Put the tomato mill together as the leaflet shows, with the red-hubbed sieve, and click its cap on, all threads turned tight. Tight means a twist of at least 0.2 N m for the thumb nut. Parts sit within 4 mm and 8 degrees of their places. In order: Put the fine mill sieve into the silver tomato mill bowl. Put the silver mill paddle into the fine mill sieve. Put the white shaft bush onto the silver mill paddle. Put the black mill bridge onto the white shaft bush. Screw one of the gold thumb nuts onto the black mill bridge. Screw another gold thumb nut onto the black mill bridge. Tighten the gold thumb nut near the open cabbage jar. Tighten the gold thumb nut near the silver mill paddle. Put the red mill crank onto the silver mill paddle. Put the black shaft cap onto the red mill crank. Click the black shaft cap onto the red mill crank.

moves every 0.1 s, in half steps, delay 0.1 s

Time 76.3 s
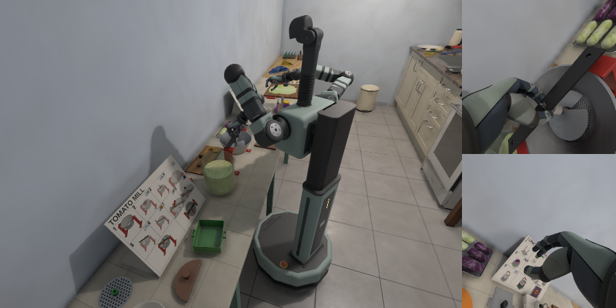C535 R560632637459587528428450549029t513518604i520560606m506560605r492534555e664609592 L498670547499600499593500464023t513479605i519444605m505444606r492464547e502570506

hold
hold
hold
L499500496
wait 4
L502500500
L502502500
L500504498
L499504496
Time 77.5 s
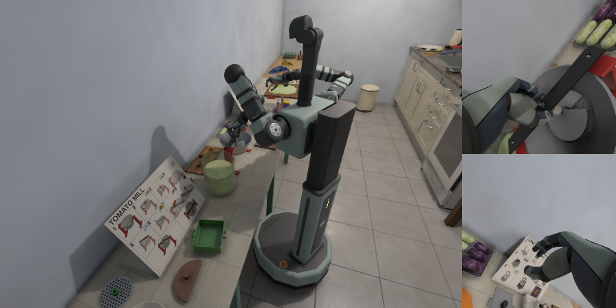C535 R560632637459587528428450549029t513518604i520560606m506560605r492534555e664609592 L498671547499600499593500464023t513479605i519444605m505444606r492464547e502571507

L499504496e493508505
hold
hold
L502498498
hold
hold
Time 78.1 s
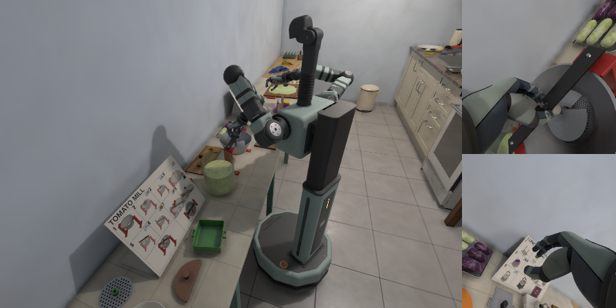C535 R560632637459587528428450549029t513518604i520560606m506560605r492534555e664609592 L498672547499600499593500464023t513479605i519444605m505444606r492464547e501572508

hold
L500504498
L500506498
L500508498
L499508496
